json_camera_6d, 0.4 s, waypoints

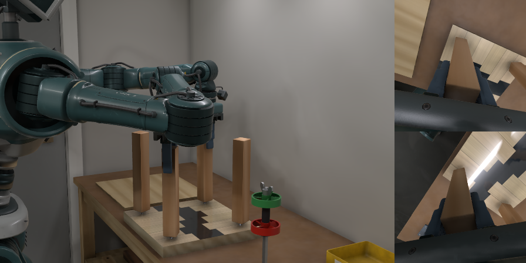R -65 83 1302, 1 98 20, 22 -19 96, 34. L 23 34 1567, 1 98 20, 60 15 -78, 34. Base. Camera 549, 0 -98 -20
{"right": {"position": [-0.065, 0.083, 1.302], "rotation": [-0.976, -0.031, 0.214, 0.216, -0.193, 0.957], "gripper": 0.034}, "left": {"position": [0.023, 0.034, 1.567], "rotation": [0.798, -0.124, 0.590, 0.603, 0.155, -0.782], "gripper": 0.034}, "base": [0.000, 0.000, 0.000]}

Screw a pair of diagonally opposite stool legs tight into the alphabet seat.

{"right": {"position": [-0.066, 0.083, 1.302], "rotation": [-0.441, -0.170, 0.881, 0.898, -0.095, 0.431], "gripper": 0.028}, "left": {"position": [0.022, 0.034, 1.567], "rotation": [0.969, 0.049, -0.241, -0.246, 0.190, -0.951], "gripper": 0.028}, "base": [0.000, 0.000, 0.000]}
